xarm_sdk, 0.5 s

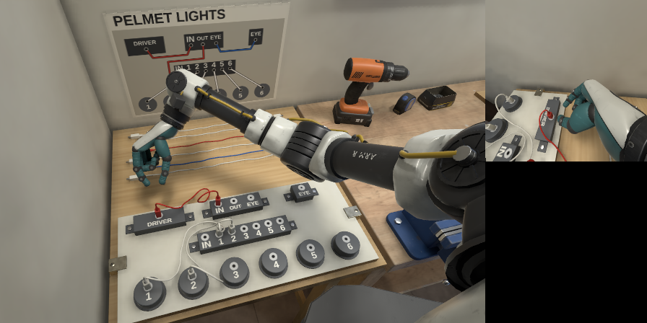R 492 -361 112, -26 60 -75, 94 34 -6, 9, tips 15 30 124, 15 64 125, 6 43 73, -10 40 66, -21 39 59. Base. Camera 222 30 677, 11 -66 -74, -98 -21 4
arm.set_servo_cartesian([491.7, -361.5, 112.5, -175.3, -41.1, 106.5])
arm.set_gripper_position(78)
arm.move_thumb(15.2, 29.7, 124.1)
arm.move_index(15.2, 64.2, 124.7)
arm.move_middle(6.0, 42.9, 73.5)
arm.move_ring(-10.0, 40.3, 65.6)
arm.move_little(-21.4, 38.8, 59.0)
base.move(0.0, 0.0, 0.0)

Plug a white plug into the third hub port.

arm.set_servo_cartesian([486.3, -408.8, 110.0, -167.4, -24.3, 92.2])
arm.set_gripper_position(82)
arm.move_thumb(15.3, 29.5, 124.1)
arm.move_index(14.5, 63.3, 125.5)
arm.move_middle(5.8, 43.0, 73.8)
arm.move_ring(-10.0, 40.3, 65.8)
arm.move_little(-21.1, 38.9, 59.1)
base.move(-0.1, 0.1, 0.0)
